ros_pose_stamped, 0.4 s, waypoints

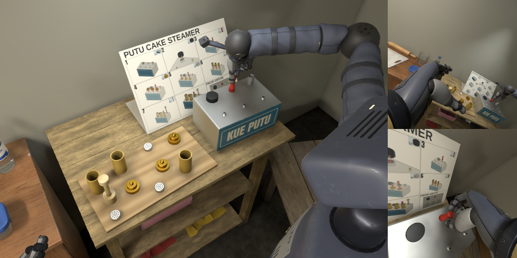R 515 -449 184, 0 0 -100, 31 -95 0, 26, tips 15 26 125, 24 67 125, 6 67 125, -10 40 63, -21 39 57. L 349 292 401, 22 -92 -32, -97 -18 -15, 96, tips 15 12 123, 21 -106 124, 4 -106 125, -13 -107 122, -28 -104 102. Camera 133 315 859, 38 -54 -75, -80 -59 2
right_pose: {position: {x: 0.5153, y: -0.4492, z: 0.1841}, orientation: {x: 0.987, y: 0.159, z: 0.000, w: 0.000}}
right_gripper: {position: 0.0257}
right_thumb: {thumb_x: 0.0149, thumb_y: 0.0261, thumb_z: 0.1245}
right_index: {index_x: 0.0239, index_y: 0.0666, index_z: 0.1250}
right_middle: {middle_x: 0.0061, middle_y: 0.0670, middle_z: 0.1250}
right_ring: {ring_x: -0.0098, ring_y: 0.0400, ring_z: 0.0633}
right_little: {little_x: -0.0211, little_y: 0.0390, little_z: 0.0568}
left_pose: {position: {x: 0.3494, y: 0.2918, z: 0.4007}, orientation: {x: 0.596, y: -0.553, z: 0.486, w: 0.321}}
left_gripper: {position: 0.0960}
left_thumb: {thumb_x: 0.0150, thumb_y: 0.0120, thumb_z: 0.1231}
left_index: {index_x: 0.0211, index_y: -0.1057, index_z: 0.1242}
left_middle: {middle_x: 0.0040, middle_y: -0.1062, middle_z: 0.1253}
left_ring: {ring_x: -0.0126, ring_y: -0.1069, ring_z: 0.1215}
left_little: {little_x: -0.0282, little_y: -0.1044, little_z: 0.1022}

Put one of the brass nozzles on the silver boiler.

right_pose: {position: {x: 0.5199, y: -0.4365, z: 0.2099}, orientation: {x: 0.983, y: 0.178, z: 0.029, w: 0.019}}
right_gripper: {position: 0.0570}
right_thumb: {thumb_x: 0.0149, thumb_y: 0.0107, thumb_z: 0.1245}
right_index: {index_x: 0.0239, index_y: 0.0832, index_z: 0.1250}
right_middle: {middle_x: 0.0063, middle_y: 0.0825, middle_z: 0.1250}
right_ring: {ring_x: -0.0098, ring_y: 0.0400, ring_z: 0.0657}
right_little: {little_x: -0.0212, little_y: 0.0390, little_z: 0.0594}
left_pose: {position: {x: 0.3495, y: 0.2919, z: 0.4007}, orientation: {x: 0.596, y: -0.552, z: 0.486, w: 0.321}}
